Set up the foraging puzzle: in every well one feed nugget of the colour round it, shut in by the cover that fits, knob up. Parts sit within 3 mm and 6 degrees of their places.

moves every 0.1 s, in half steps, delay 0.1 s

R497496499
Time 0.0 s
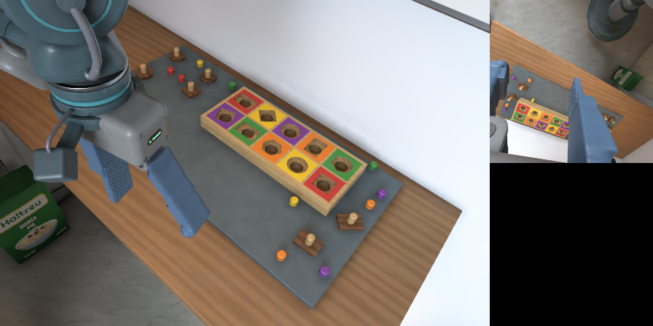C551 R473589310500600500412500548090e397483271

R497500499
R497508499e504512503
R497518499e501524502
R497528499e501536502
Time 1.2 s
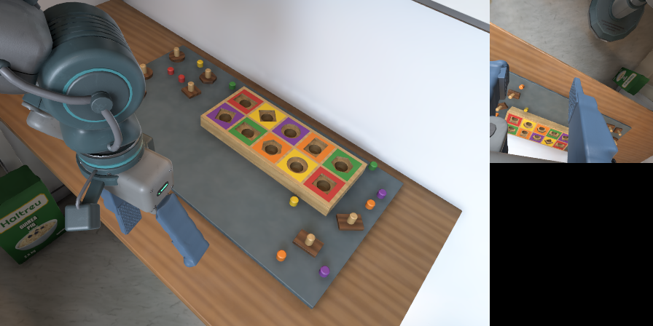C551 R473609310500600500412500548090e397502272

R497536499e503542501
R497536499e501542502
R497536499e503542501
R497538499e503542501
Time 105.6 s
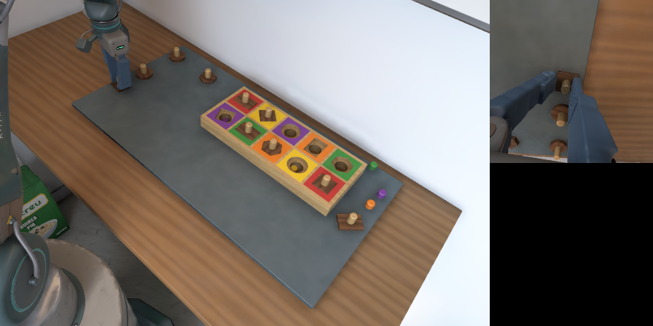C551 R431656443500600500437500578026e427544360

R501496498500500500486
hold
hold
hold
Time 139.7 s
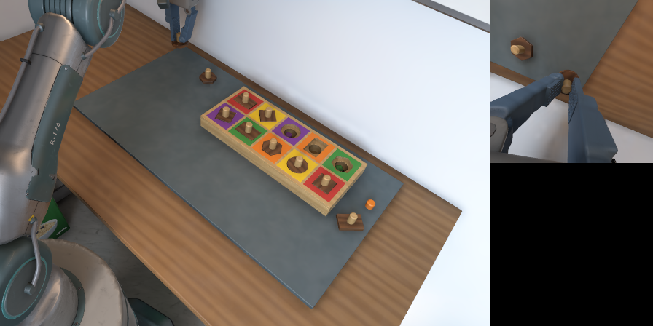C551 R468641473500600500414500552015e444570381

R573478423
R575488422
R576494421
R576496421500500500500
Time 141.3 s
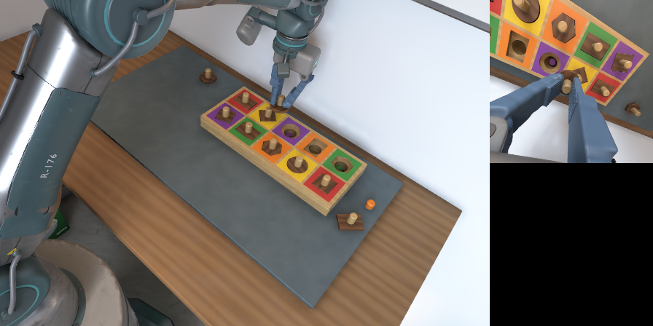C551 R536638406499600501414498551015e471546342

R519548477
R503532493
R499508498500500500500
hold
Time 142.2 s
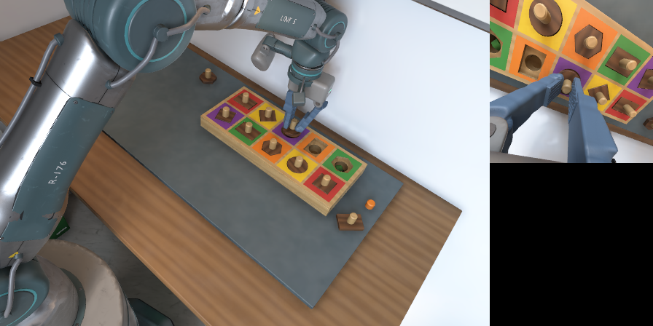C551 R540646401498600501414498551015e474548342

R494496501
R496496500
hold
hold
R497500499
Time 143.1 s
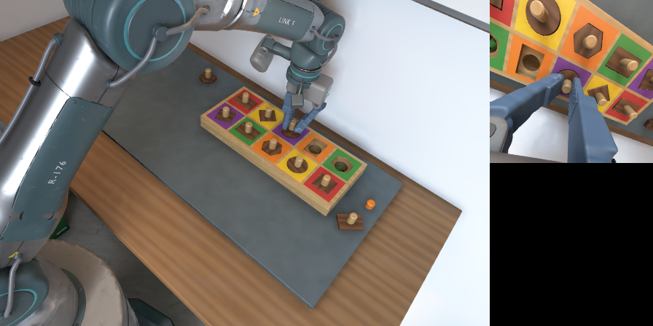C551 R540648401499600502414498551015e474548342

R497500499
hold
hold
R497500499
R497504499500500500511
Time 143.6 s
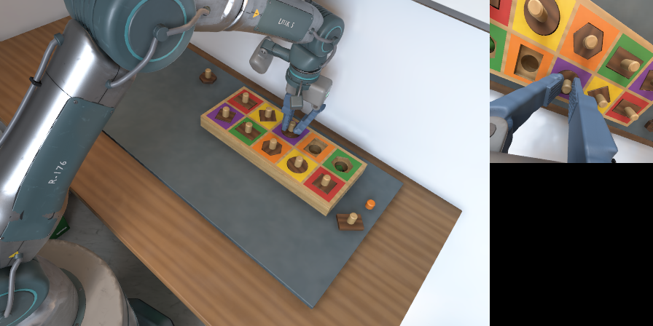C551 R540648401499600502414498551015e474548342

R497504499
hold
hold
hold
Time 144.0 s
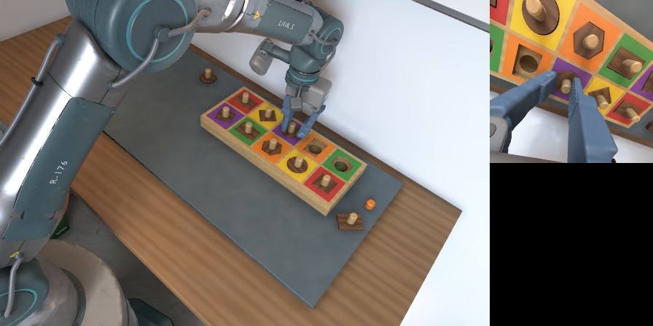C551 R540649401499600502414498551026e474549342

hold
R493464504
R482434513
R456440539499500498500
R434468564
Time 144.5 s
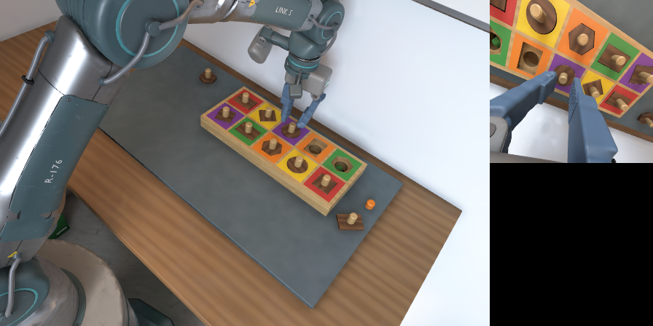C551 R537640403499600502414498552026e472547341

R423490578
R421496578
R421496578
R421496578
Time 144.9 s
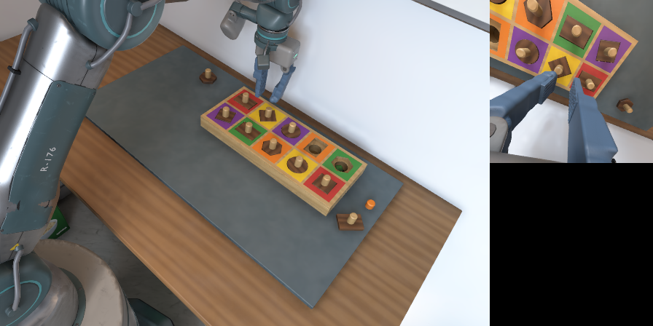C551 R519638422500600501414499552026e464547350

R422498580500500500500
R422498580
R421500578
R423502577
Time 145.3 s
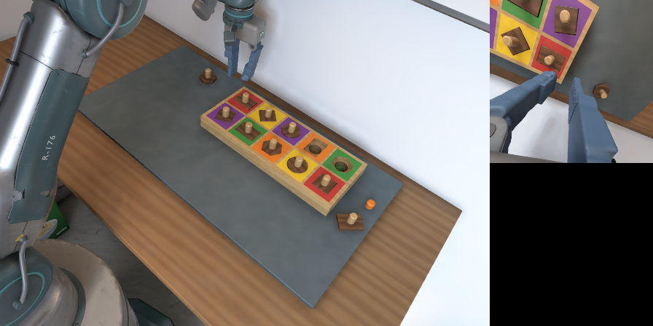C551 R502638440500600500414500552026e457551359

R424512576
R430524570500500500500
R450540549
R472548526
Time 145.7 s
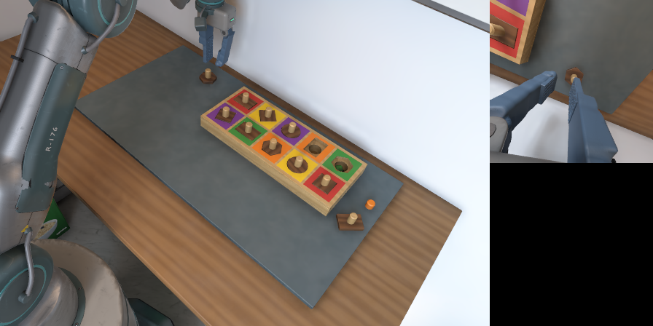C551 R488644455500600499414501552026e453559370

R491530508
R498508501
hold
hold
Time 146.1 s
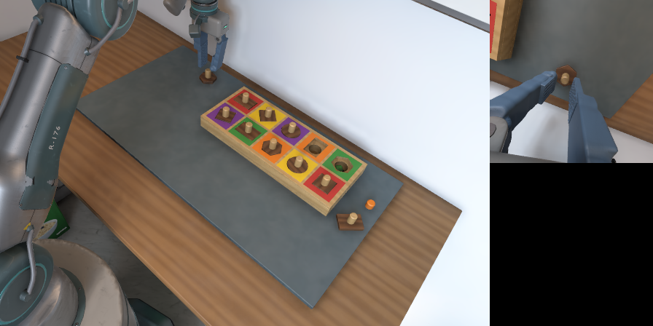C551 R487648456500600500414500552026e452560371

hold
hold
R500498496
R501498495
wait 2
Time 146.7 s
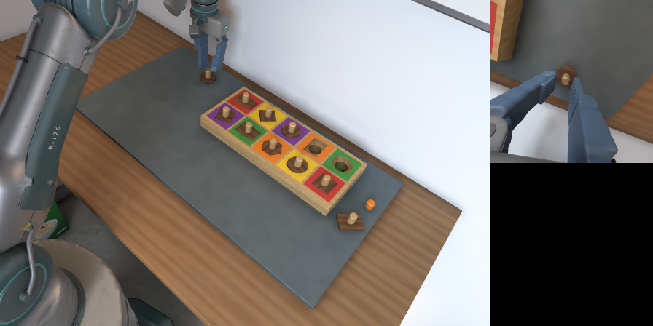C551 R487649456500600500414500552026e452560371

hold
R502518496
R504536495
R504534495
R502518496
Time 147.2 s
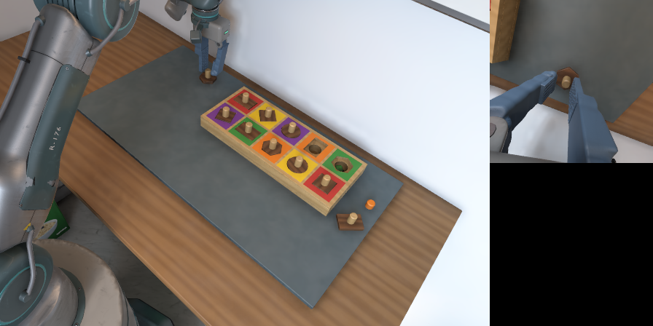C551 R487654456500600499414500552026e453562372

R501506497
hold
hold
R499496498500500500486
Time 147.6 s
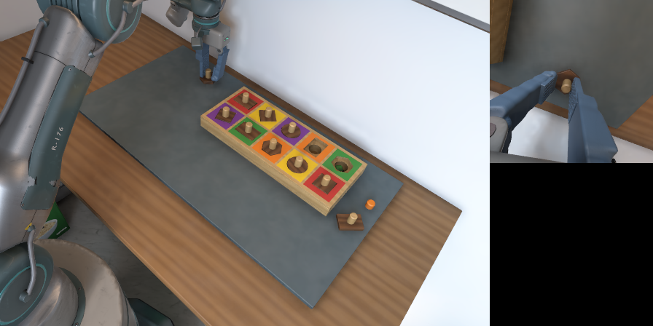C551 R488656455500600500414500552026e453562372

hold
hold
hold
R500486496
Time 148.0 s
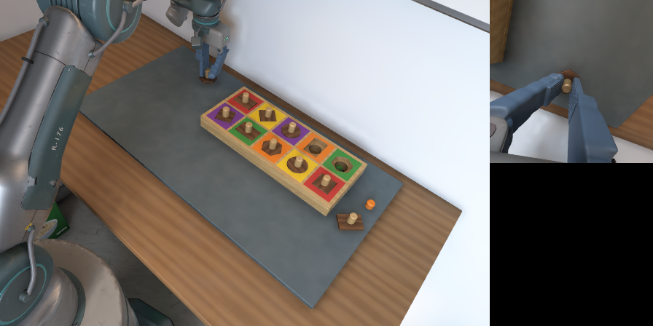C551 R488656456500600500414500552015e453562372

R501466497
R501462497
R499478498
hold
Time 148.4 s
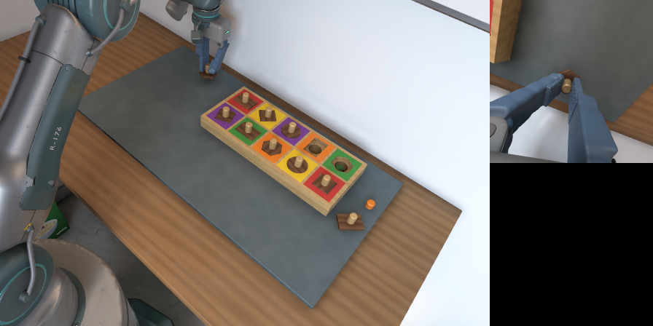C551 R488650455500600500414500552015e453560371

hold
hold
R510466489500502500500
R523438477500504500500
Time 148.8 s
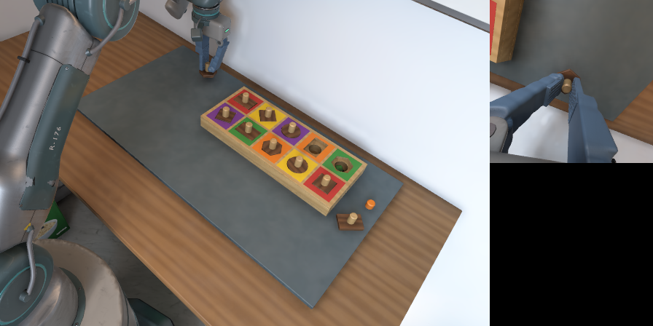C551 R488650455500600499414500552015e453560371

R543432455501506502500
R561450439501506502500
R574468426500506500500
R576480423500506500500
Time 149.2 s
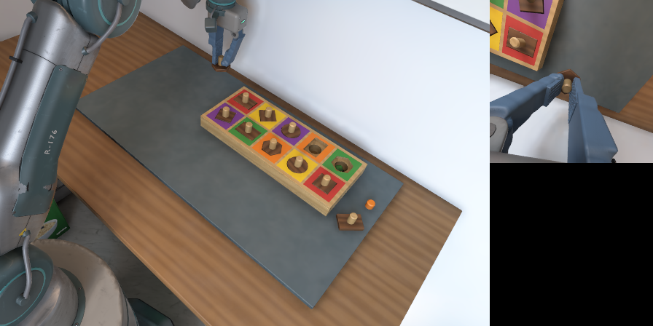C551 R498637445499600500417499555015e456554364

R578490423500506500500
R578496423500508500500
R577498422499508498500
R577498423499506498500
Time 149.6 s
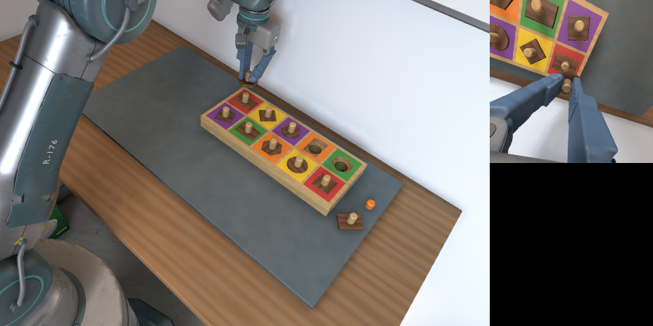C551 R518636426499600501420499560015e464548352

R577498423500506500500
R577498423500506500500
R577496423499506498500
R577496423499506498500
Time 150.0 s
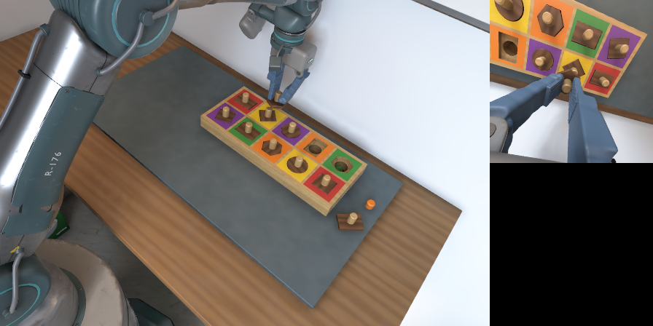C551 R535636410499600501423498564015e471548345

R576498423499506498500
R575498422499506498500
R576498423500506500500
R575502425500506500500
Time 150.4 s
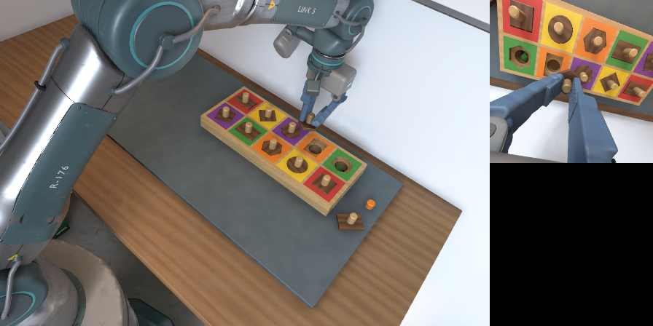C551 R550636395499600501425498567015e476549340

R575512425499506499500
R568522432499506499500
R546538453499506499500
R523544475500504497500
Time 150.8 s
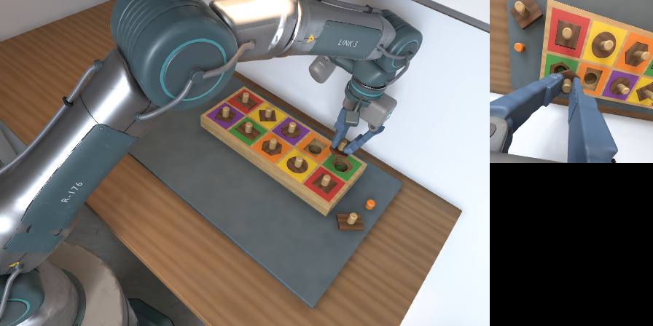C551 R567642379498600501429498570015e488554333

R504530490
hold
hold
hold
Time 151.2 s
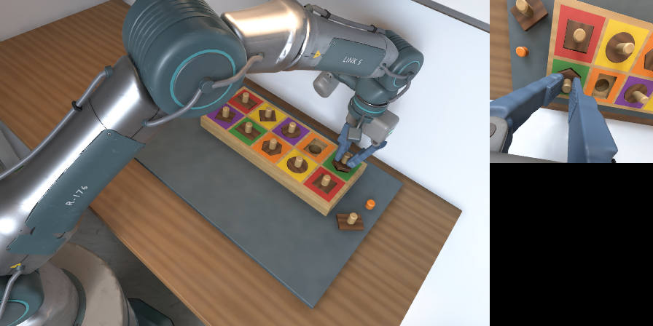C551 R568646378499600501429498571015e488555333

hold
hold
hold
R496496501
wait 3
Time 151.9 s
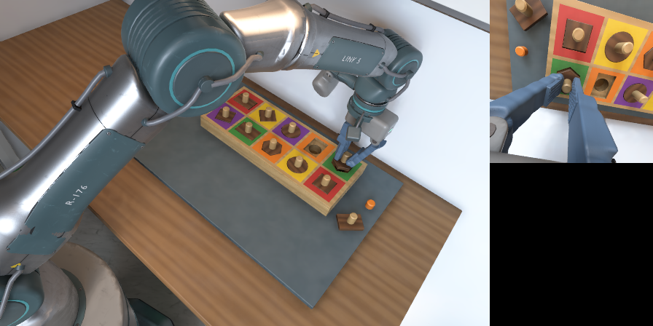C551 R567646378499600501429499571015e488555333

R497500497
R497502497
R497506497
R497508500
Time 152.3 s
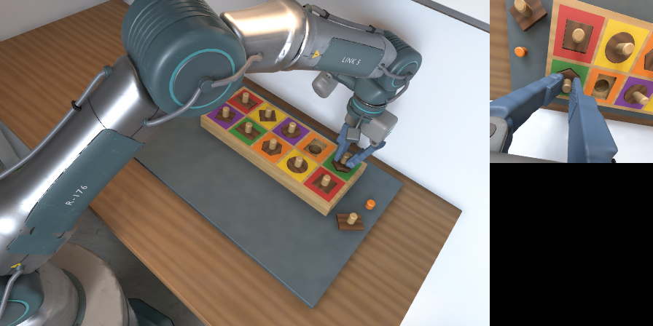C551 R567647378499600501429499571015e488555333

R497504500
hold
hold
R499500499
R499504499500502500511
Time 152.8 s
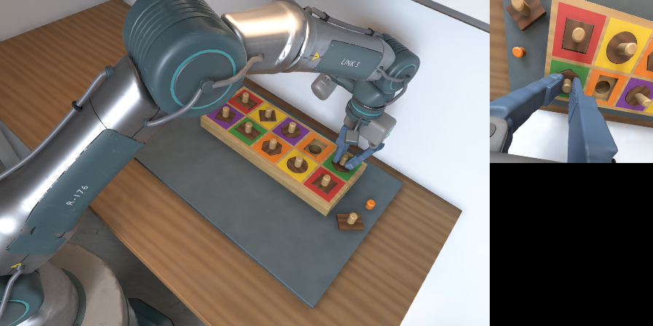C551 R567648378499600501429499571015e489555333

hold
R496500499500500500500
hold
hold
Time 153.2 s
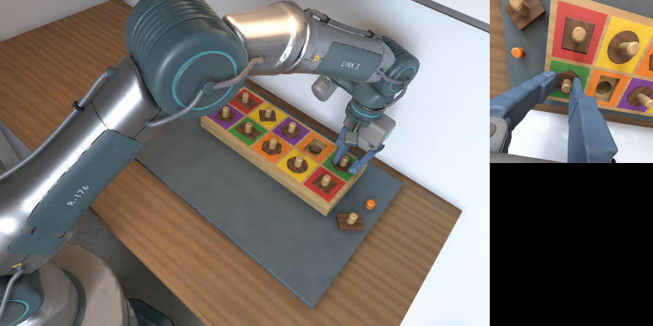C551 R567649378499600501430499571026e489555334

hold
R494470503501500501500
R496444501503498503500
R508438480507496507500
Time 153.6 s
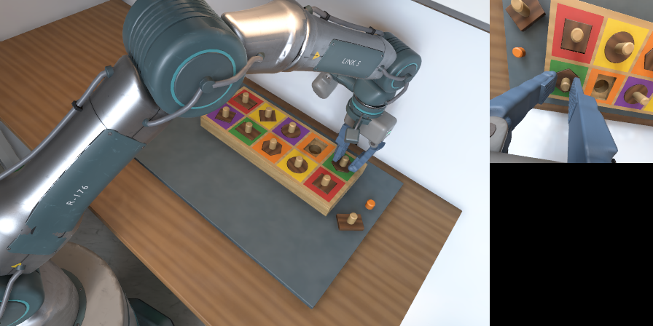C551 R567645378498600502430498571026e488555333

R525452454510496510500
R541476434512496511500
R543498428510496512500
R538522432510496512500
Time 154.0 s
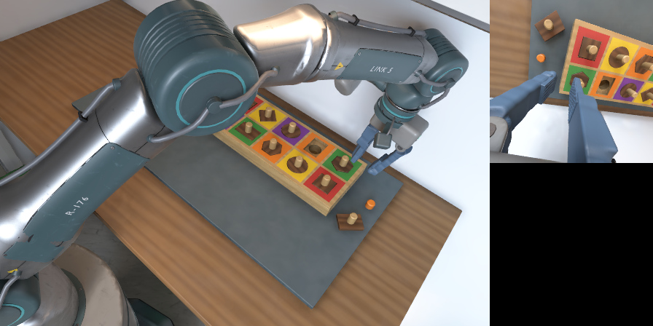C551 R575638366490599510428486568026e495557325

R530538441511496512500
R517546462509496511500
R507544482508496509500
R498526496
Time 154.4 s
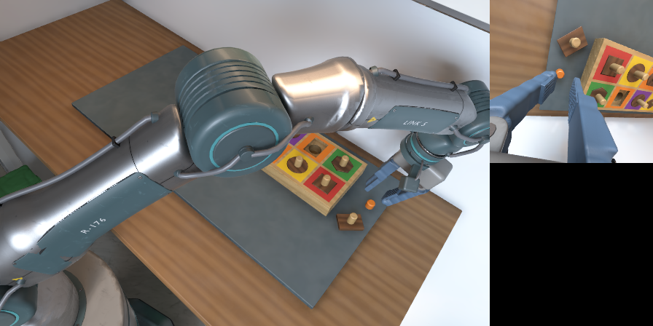C551 R580647358481597517427474564026e503566321

hold
R496496499500500500500
hold
hold
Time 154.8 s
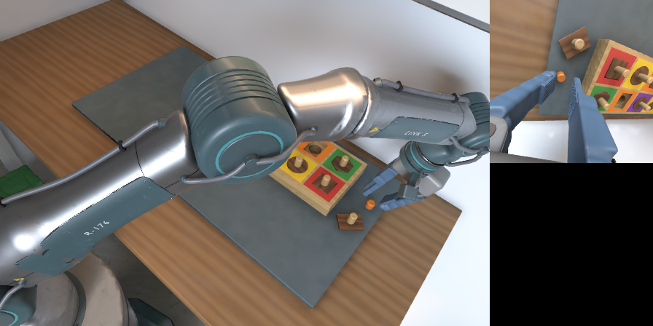C551 R580649357480596517428473564026e504566320

R498522499
R498542499
R500540497
R500522497
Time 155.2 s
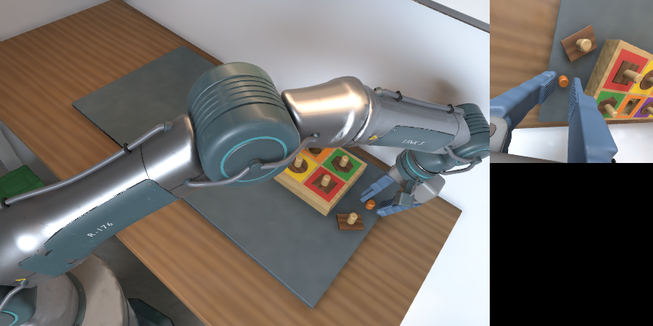C551 R580655357480596517428473564026e505569321

R497508497
hold
R498496499
R498498499500500500491
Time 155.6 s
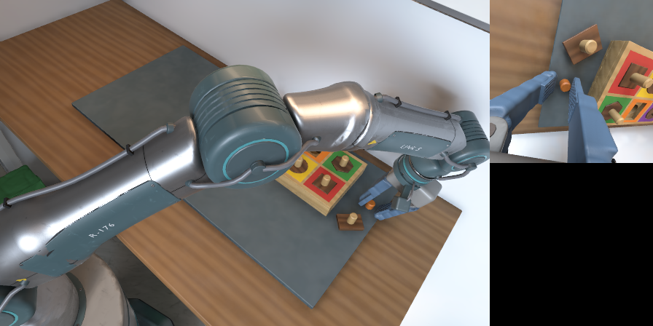C551 R580657357480596517428474564026e505569321

hold
hold
hold
R497492500
R497474500
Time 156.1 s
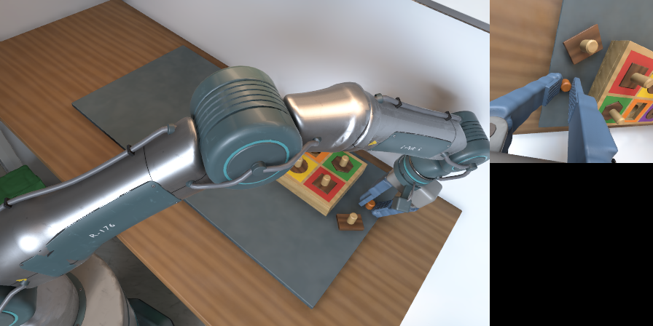C551 R580657357480596517428473564017e505569321

R497458500
R498468499
hold
hold
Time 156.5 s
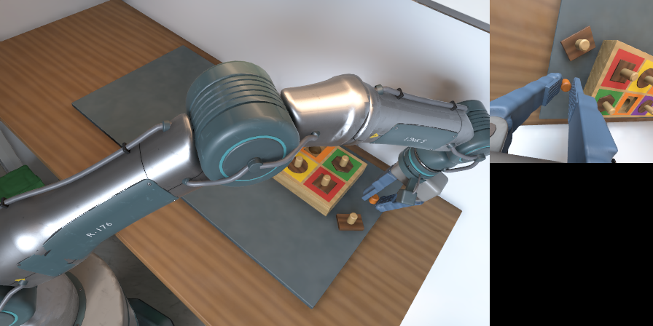C551 R580651357480596517428474564017e504568320

hold
R496496499
R494492501
R491468508498500499500
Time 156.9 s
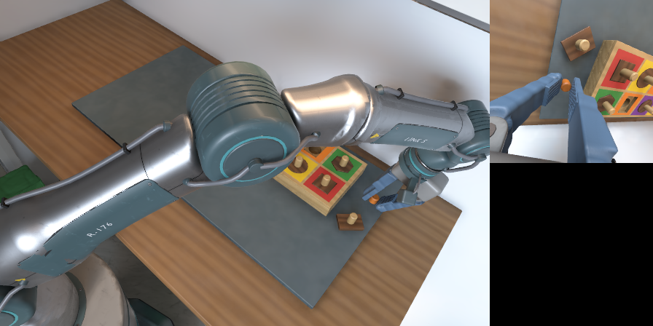C551 R580651357480596517428473564017e504567320

R482446522498500496500
R463440542498498496500
R446452559
R437470572497500497500
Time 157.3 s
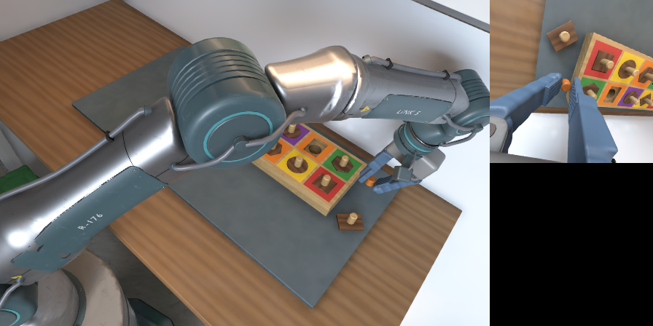C551 R573641366481597516427476563017e497560324

R435482576
R434492577497500497500
R436502574
R439520567498500499500
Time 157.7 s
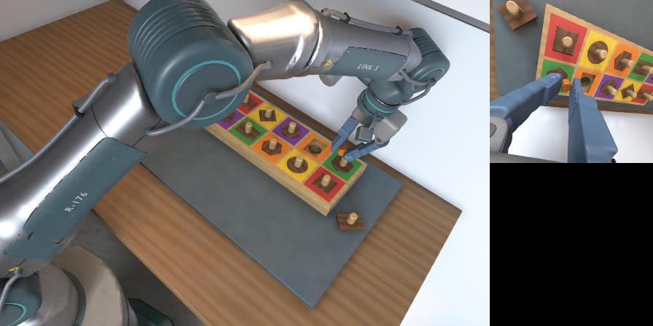C551 R559640382484598513426479564017e488554331

R451536553500500497500
R471544530500500497500
R489538509
R499522499
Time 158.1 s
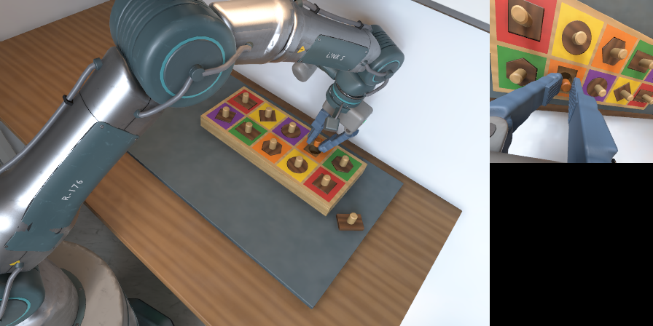C551 R553647390485598512426481565017e486553335

hold
hold
hold
hold
R497496500500500500503
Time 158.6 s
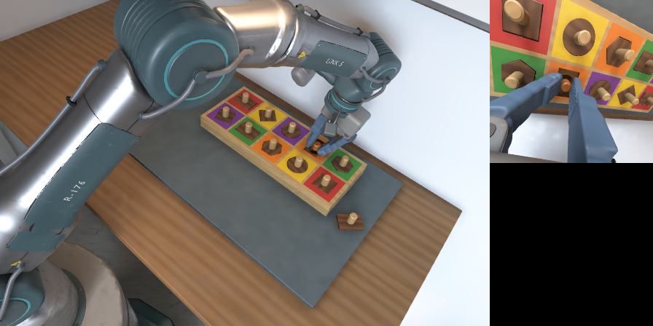C551 R553649390485598513426480564017e486554335

hold
hold
hold
hold
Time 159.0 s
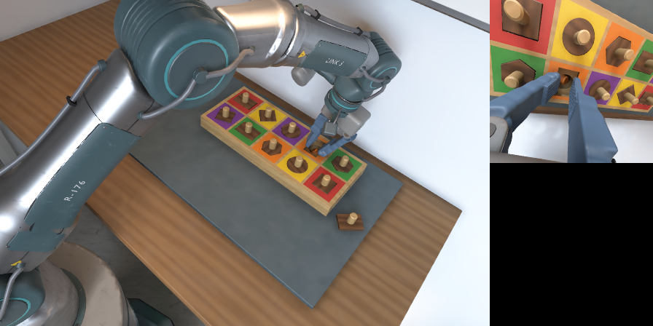C551 R553649390485598512426480565020e486554336

hold
hold
hold
R499492499
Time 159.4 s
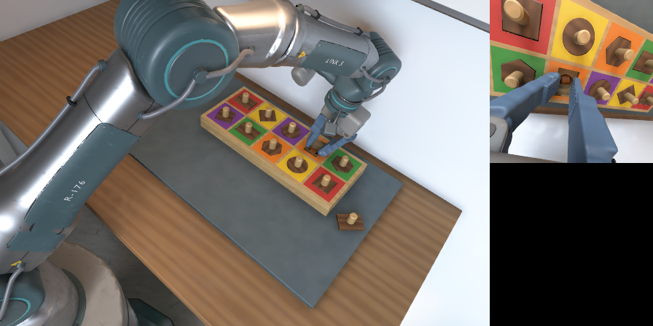C551 R553649390485598512426480565020e486554336

R498468496497500497500
R502442486497500495506
R511440458495500493500
R522456425493500493500
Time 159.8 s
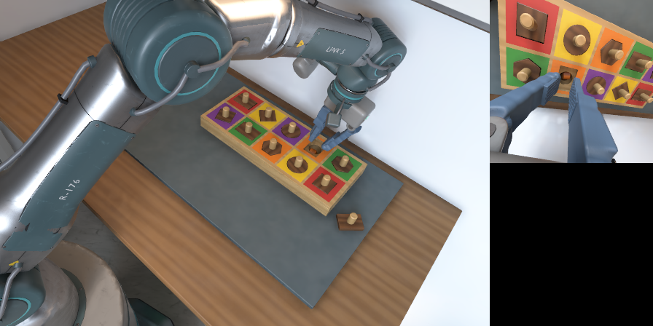C551 R554640386488599510426484565023e483550333

R530478407493500493500
R529490400494500494500
R527498401494500494500
R528504404494498492500
